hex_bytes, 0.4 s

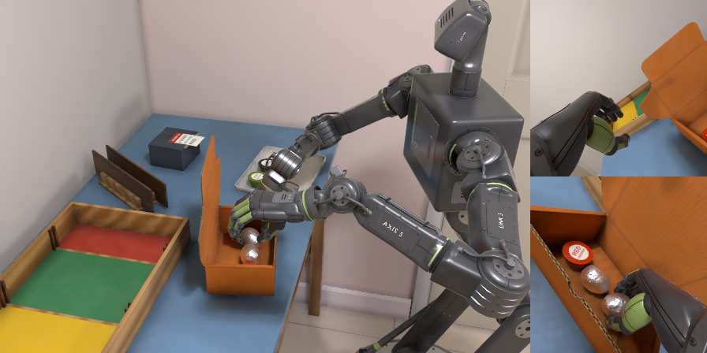R -44 959 1277, 0 100 0, -94 0 -33, 45, tips 15 15 124, 21 72 125, 4 77 125, -12 73 122, -28 72 109. L -33 717 974, -46 88 11, 86 47 -20, 32, tips 15 -23 124, 21 -71 125, 4 -71 125, -12 -71 122, -27 -73 109. Base. Camera 996, 0 52 86, 100 1 0

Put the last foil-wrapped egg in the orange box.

8038057D280080080087D81177E80D80384E81180081F80480782A80C7FF80E8009746EF7DE83E7C97A2A7F800800800800800800800800800800800800800800800800800800
